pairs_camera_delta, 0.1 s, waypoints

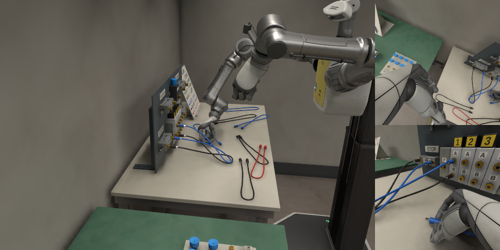R 115 95 1752, 17 97 -19, -96 12 -26, 0, tips 18 39 121, 20 62 123, 7 48 69, -11 46 61. L 194 -109 1069, 25 35 90, 66 -74 11, 12, tips 16 -30 122, 18 -71 123, 6 -47 80, -11 -43 71. Base. Camera 759, 0 -93 -37

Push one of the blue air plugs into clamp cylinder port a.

R: position x=+0 y=-28 z=-9 rotation rx=+0.1 ry=+7.6 rz=+2.1 grip=+1 thumb thumb_x=+1 thumb_y=+15 thumb_z=-5 index index_x=+2 index_y=-15 index_z=-7 middle middle_x=+0 middle_y=+1 middle_z=-2 ring ring_x=+0 ring_y=+0 ring_z=-1 | L: position x=+0 y=+0 z=+0 rotation rx=-0.1 ry=+0.0 rz=+0.0 grip=-1 thumb thumb_x=+0 thumb_y=+0 thumb_z=+0 index index_x=+0 index_y=+0 index_z=+0 middle middle_x=+0 middle_y=+0 middle_z=+0 ring ring_x=+0 ring_y=+0 ring_z=+1 | base forward=+0 left=+1 turn_left=+0.0
